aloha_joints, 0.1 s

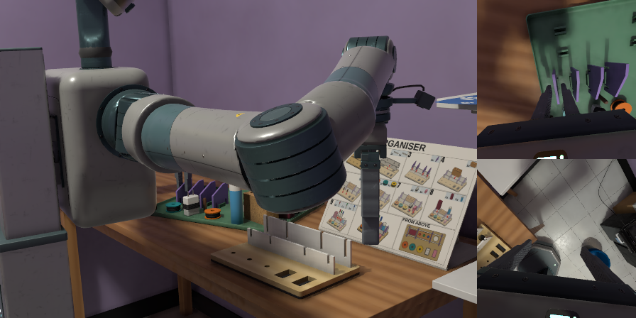R joints 81 93 -62 132 -77 104 -100, 349 -480 972, 0 0 -100, -63 -78 0, 128. L joints 74 83 -87 89 88 -78 36, 487 657 778, 0 0 -100, 50 -87 0, 24. Torso joints 615. Base. Camera -253 -1192 1269, 45 87 -20, 88 -47 -4
[1.300, 1.443, -1.511, 1.549, 1.540, -1.359, 0.633, 0.19, 1.418, 1.623, -1.084, 2.307, -1.341, 1.807, -1.750, 1.00, 0.615, 0.000, 0.000, 0.000]

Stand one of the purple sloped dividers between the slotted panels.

[1.300, 1.443, -1.511, 1.547, 1.541, -1.359, 0.632, 0.00, 1.418, 1.623, -1.084, 2.307, -1.341, 1.807, -1.750, 1.00, 0.615, 0.000, 0.000, 0.000]
